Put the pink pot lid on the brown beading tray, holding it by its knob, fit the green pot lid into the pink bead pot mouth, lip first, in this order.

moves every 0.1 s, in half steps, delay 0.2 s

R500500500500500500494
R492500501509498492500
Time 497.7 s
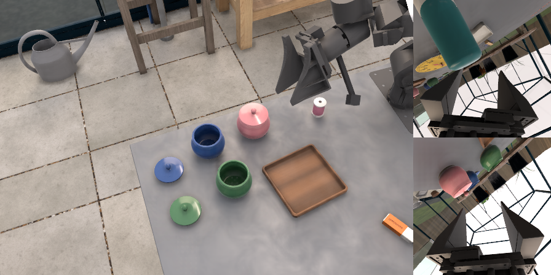C554 R527659387413527459523449417075 L584662243414548486480441422075

R482498503522496479485
R471494505535494466500
R466494504542492460485
R463498504546490455500
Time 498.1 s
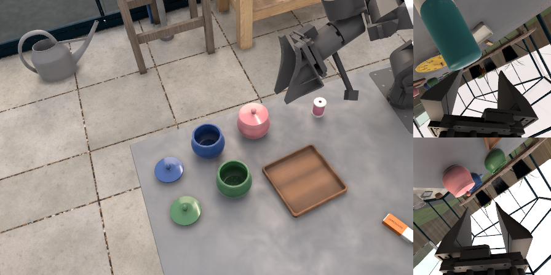C554 R524659387418543462518457411054 L584662243414548486480441422075

R462504506547490453491
R463508508547490453500
R465514508549490452500
R475520506540492460500
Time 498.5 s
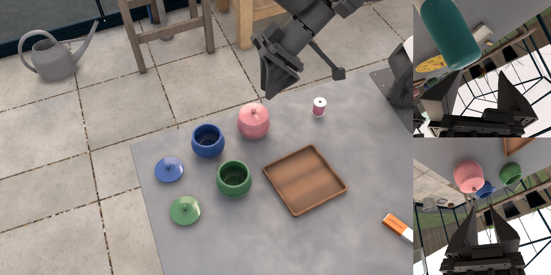C554 R516659389438575477515482403030 L584662243414548485480441422075

R490526503528494471500
R500522503515498484500
R500514500506498492500
hold
